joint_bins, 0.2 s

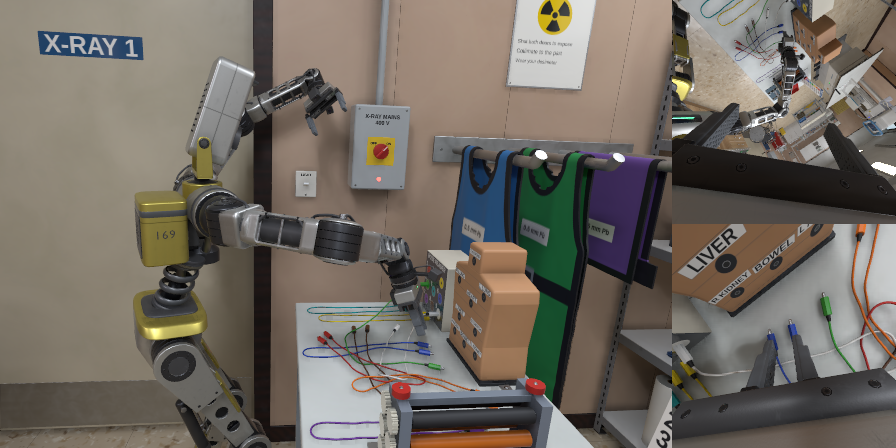R joints 98 65 -114 99 -114 70 -92, 489 -405 885, 27 -28 -92, -72 -69 0, 22. L joints 143 20 -118 48 0 94 -111, 438 46 1391, -10 -78 -62, 51 -58 64, 110. Torso joints 399. Base. Camera -197 -1172 1385, 47 85 -23, 88 -48 4

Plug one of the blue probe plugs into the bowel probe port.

132 130 112 126 127 115 128 52 128 127 128 126 128 129 129 255 126 128 128 128
